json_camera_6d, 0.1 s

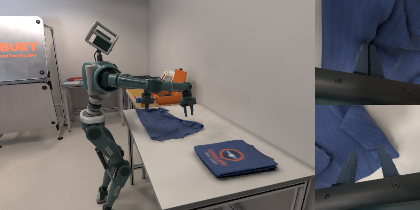R 230 67 1472, 14 94 32, 95 -22 23, 38. L -99 52 1800, -8 96 26, 96 -1 30, 2. Base. Camera 581, -1 -96 -28
{"right": {"position": [0.230, 0.067, 1.472], "rotation": [-0.283, -0.275, 0.919, 0.949, -0.219, 0.227], "gripper": 0.038}, "left": {"position": [-0.099, 0.052, 1.800], "rotation": [-0.286, -0.274, 0.918, 0.955, -0.006, 0.295], "gripper": 0.002}, "base": [0.000, 0.000, 0.000]}

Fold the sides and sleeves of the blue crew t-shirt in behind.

{"right": {"position": [0.231, 0.067, 1.472], "rotation": [-0.283, -0.275, 0.919, 0.949, -0.219, 0.227], "gripper": 0.038}, "left": {"position": [-0.098, 0.052, 1.801], "rotation": [-0.286, -0.274, 0.918, 0.955, -0.007, 0.295], "gripper": 0.014}, "base": [0.000, 0.000, 0.000]}
